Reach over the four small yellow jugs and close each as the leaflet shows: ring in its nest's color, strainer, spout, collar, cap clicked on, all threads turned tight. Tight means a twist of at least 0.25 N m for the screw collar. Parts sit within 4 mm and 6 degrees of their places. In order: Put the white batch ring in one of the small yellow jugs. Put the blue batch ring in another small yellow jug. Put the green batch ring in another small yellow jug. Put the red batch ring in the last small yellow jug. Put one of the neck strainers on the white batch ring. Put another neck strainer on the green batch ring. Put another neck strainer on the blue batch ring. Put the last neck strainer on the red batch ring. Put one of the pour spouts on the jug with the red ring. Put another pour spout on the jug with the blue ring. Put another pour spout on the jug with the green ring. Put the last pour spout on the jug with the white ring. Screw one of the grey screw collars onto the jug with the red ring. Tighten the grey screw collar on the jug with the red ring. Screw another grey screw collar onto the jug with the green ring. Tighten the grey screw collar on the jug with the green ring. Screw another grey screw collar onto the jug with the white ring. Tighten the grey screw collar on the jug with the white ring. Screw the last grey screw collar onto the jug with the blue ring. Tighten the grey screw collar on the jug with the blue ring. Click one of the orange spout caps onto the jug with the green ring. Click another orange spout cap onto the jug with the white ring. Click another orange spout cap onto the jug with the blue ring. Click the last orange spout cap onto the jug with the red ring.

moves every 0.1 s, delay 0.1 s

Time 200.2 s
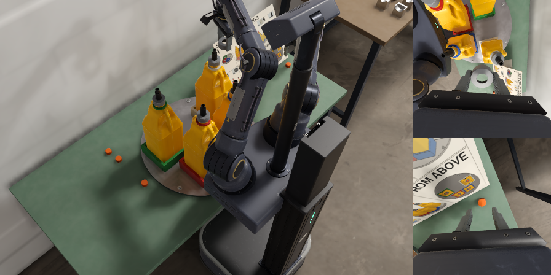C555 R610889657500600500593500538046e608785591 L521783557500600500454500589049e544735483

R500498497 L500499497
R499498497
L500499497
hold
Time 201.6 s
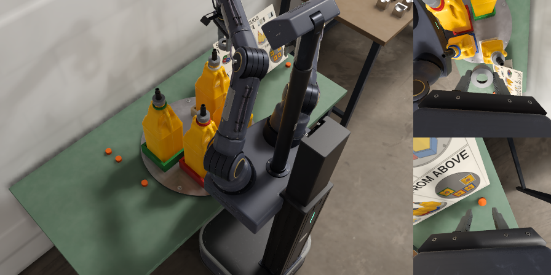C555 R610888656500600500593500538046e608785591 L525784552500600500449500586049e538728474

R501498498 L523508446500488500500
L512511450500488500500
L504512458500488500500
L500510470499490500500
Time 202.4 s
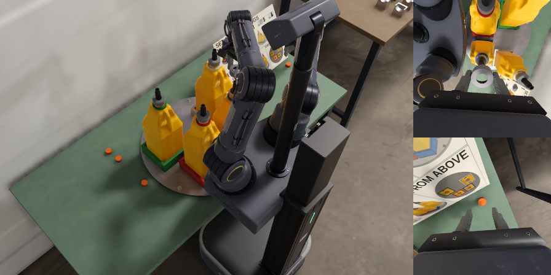C555 R610888656500600500593500538046e608785591 L531790528500600500431500572049e539722450

hold
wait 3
L501515497501492500500
L501530496500484500500
L501534496500480500500
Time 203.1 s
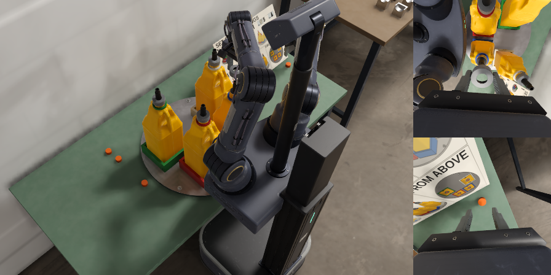C555 R610888656500600500593500538046e608785591 L531794528500600500426500567049e541723451

L500529498501480500500
L500525498501480500500
L500521498500480500500
L500518499500480500500
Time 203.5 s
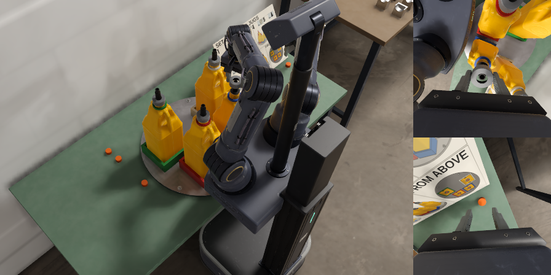C555 R610888656500600500593500538046e608785591 L532806527500600500410500543049e546725454

L499516499500480500500e506503508
L499514499500482500500e499500506
L499511499500485500500e499500505
L500509498500491500500
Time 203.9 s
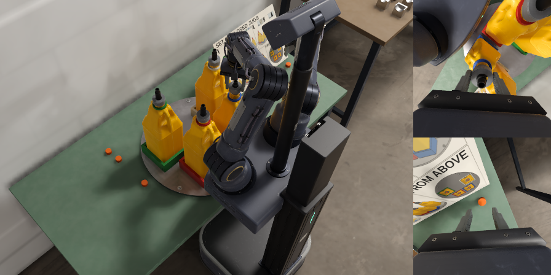C555 R610888656500600500593500538046e608785591 L531813528500600500401500515049e547725456

L501507498
L501504498
hold
hold
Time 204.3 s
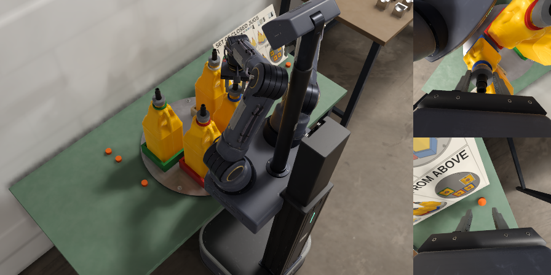C555 R610888656500600500593500538046e608785591 L531815527500600500401500512049e548726457

hold
L500500499
L499501499501504500500
L499502499501523500500
L500502499500543500500
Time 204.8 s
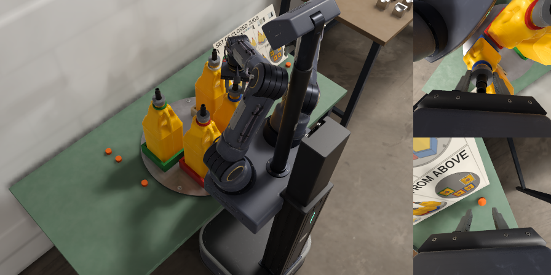C555 R610888656500600500593500538046e608785591 L531815527500600500403500524049e547725457

L500502499500555500500
L500502499500558500500
L500502499500559500500
L500502499500559500500
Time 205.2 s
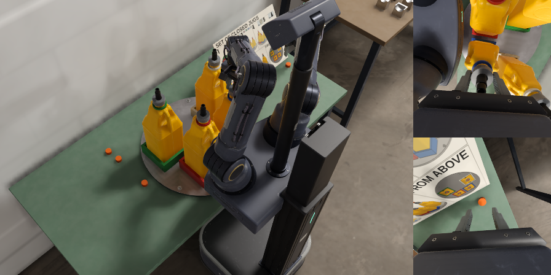C555 R610888656500600500593500538046e608785591 L531815528500600500449500586049e536722457

L500502498500558500500
L500502498500558499500
L500502498500559499500
L501502498500559500500e484499504
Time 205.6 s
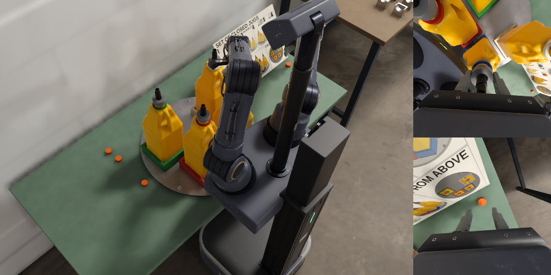C555 R610888656500600500593500538046e608785591 L531816528500600500517500598049e527721458

L501502498500558500500
L501502498500559500500
L500502498500557500500
L500502497500557500500
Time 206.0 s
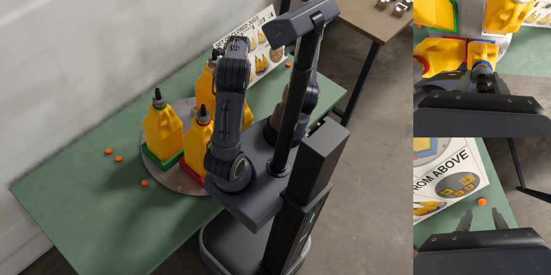C555 R610888656500600500593500538046e608785591 L531816528500600500584500554049e520721459

L500502497500558500500
L500502497500559500500
L500502498500558500500e488502505
L500502498500557500500
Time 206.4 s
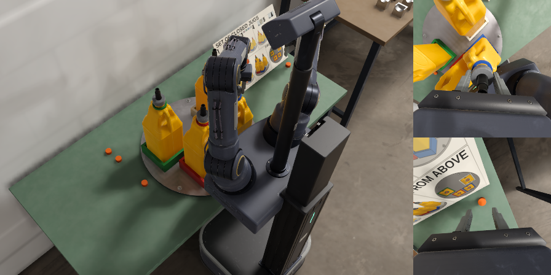C555 R610888656500600500593500538046e608785591 L531816528500600500594500467049e514721460

L500502497500558500500
L500502497500559500500
L500502497500558500500
L499502498500559500500
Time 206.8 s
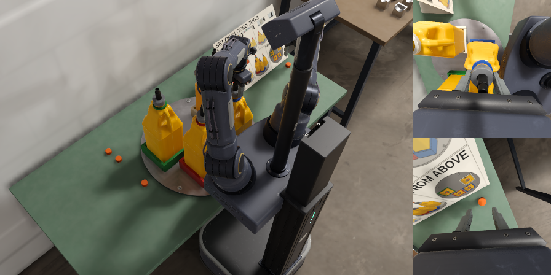C555 R610888656500600500593500538046e608785591 L532816528500600500550500413049e508722461

L499502498500558500500
L499502498500559500500e489504505
L500502498500558500500
L500502498500559500500
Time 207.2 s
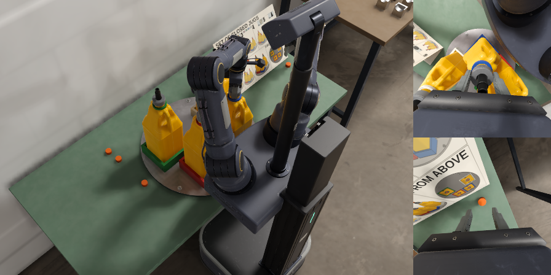C555 R610888656500600500593500538046e608785591 L532816528500600500471500404049e503724463

L499502498500558500500
L499502498500557500500
L500502498500558500500
L500502498500558500500
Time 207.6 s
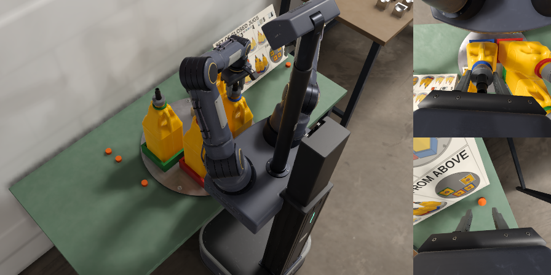C555 R610888656500600500593500538046e608785591 L531816528500600500410500456049e497726464

L500502498500558500500e488505507
L500502498500555500500
L500502498500536500500
L500502498500514500500
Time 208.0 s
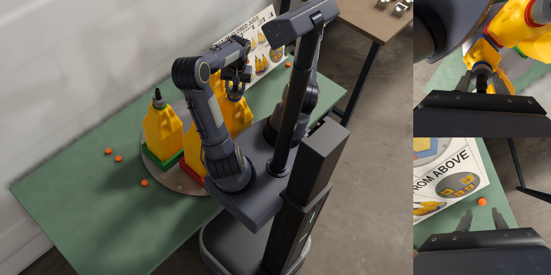C555 R610888656500600500593500538046e608785591 L531816528500600500405500531049e492728466

hold
hold
L500501498500500500513
L500500498500497500500
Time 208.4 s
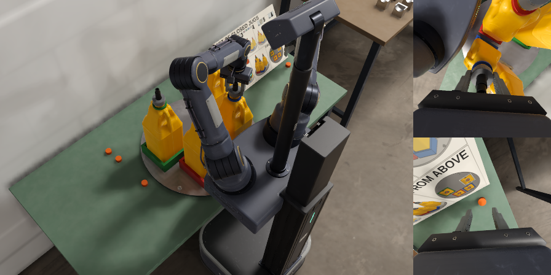C555 R610888656500600500593500538046e608785591 L531816528500600500407500536049e492728466

L500500498500478500500
L500499498500456500500
L500499498500445500500
L500499499500444500500
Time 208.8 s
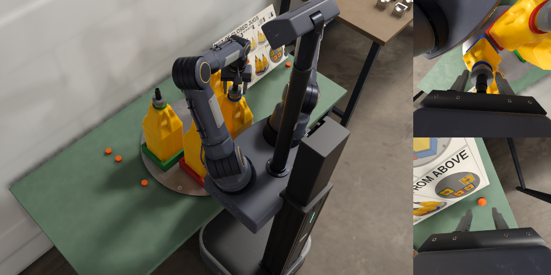C555 R610888656500600500593500538046e608785591 L531816527500600500403500476062e495726465

L500500499500442500500
L500499499500442500500e517495495
L500499498500443501500
L500499498500442501500
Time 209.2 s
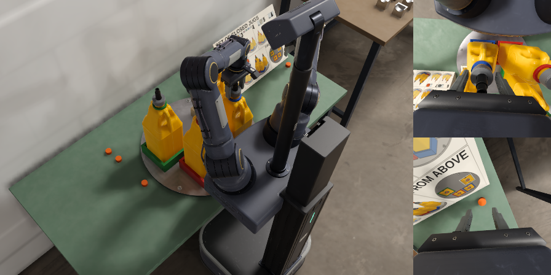C555 R610888656500600500593500538046e608785591 L531816528500600500442500418062e502724463

L500500498500442500500
L500500498500442500500
L500499499500443500500
L500499499500443500500
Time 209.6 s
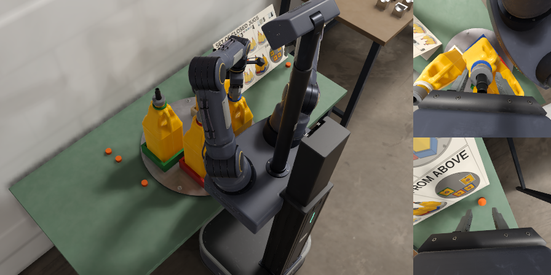C555 R610888656500600500593500538046e608785591 L531816527500600500521500402062e506723462

L500500499500442500500
L500500498500443500500
L500499498500443501500e517497497
L500499498500442501500
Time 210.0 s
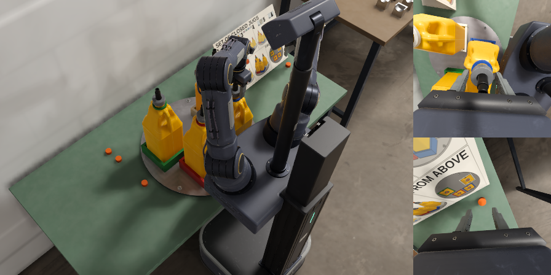C555 R610888656500600500593500538046e608785591 L531816528500600500585500448062e512722460

L501500498500442500500
L500500499500442500500
L500500499500443500500
L500499499500442500500
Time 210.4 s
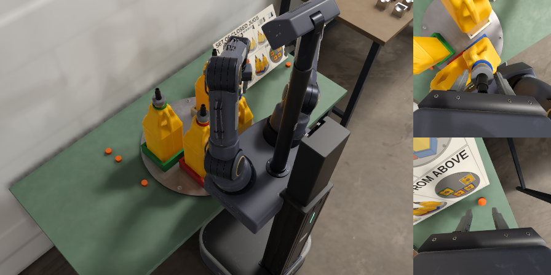C555 R610888656500600500593500538046e608785591 L531816528500600500596500528062e518721459

L500499498501443500500e519500497
L500499498501443500500
L500500498500443500500
L500500499500443500500
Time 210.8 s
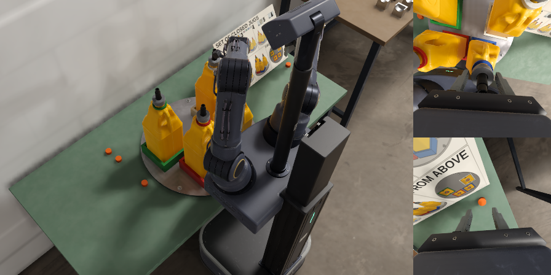C555 R610888656500600500593500538046e608785591 L531816527500600500545500589062e525721458

L500499499500442500500
L500499498500442500500
L500500498500443500500e524504499
L500500498500442500500
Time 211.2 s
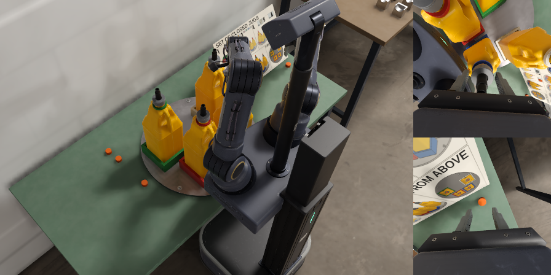C555 R610888656500600500593500538046e608785591 L531816528500600500465500594062e534722457

L500500498500443500500
L499499499500443500500
L500499499500443500500
L500500499500447501500
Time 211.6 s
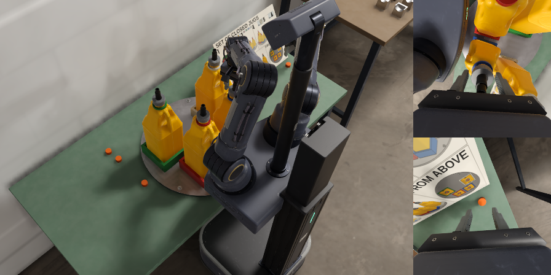C555 R610888656500600500593500538046e608785591 L531816528501600500408501539062e543724457

L500500498500465501500
hold
hold
hold
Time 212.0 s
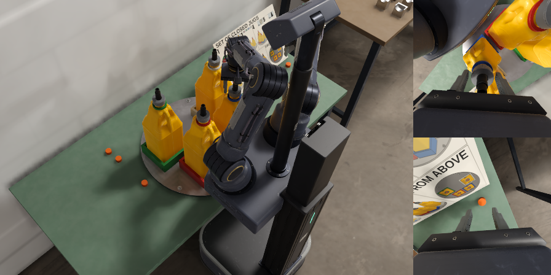C555 R610888656500600500593500538046e608785591 L531816528500600500400500509062e548726457

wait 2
L500499498500500500460
L500499498500500500460
L500499499501500500460
hold
L500500498500500500460
